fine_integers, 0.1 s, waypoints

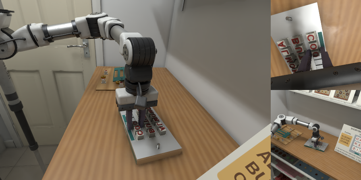R 674 -319 38, 1 0 -100, -100 -4 -1, 26. Base. Camera 571 -640 329, 26 85 -45, 96 -26 5
67357,-31923,3768,-22578,21763,-111,2591,0,0,0

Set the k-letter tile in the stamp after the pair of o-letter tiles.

68595,-26662,7572,-24067,20086,-115,2591,-31,37,2
